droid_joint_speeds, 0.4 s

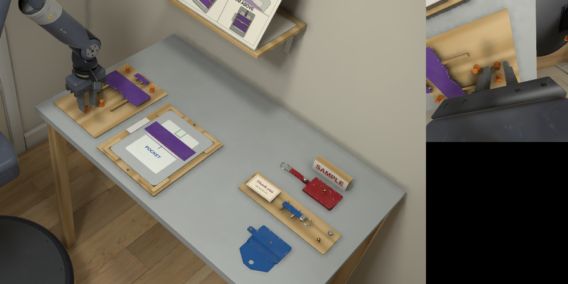R joints 4 38 105 0 37 -94, 437 -26 39, 0 0 -100, -100 -1 0, 30. Torso joints 495. Base. Camera -298 -1020 1212, 56 40 -73, 67 -73 13

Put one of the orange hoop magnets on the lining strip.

[-0.02, 0.10, 0.00, -0.01, -0.09, 0.03, 1.00, 0.000, 0.000, 0.000, 0.000]
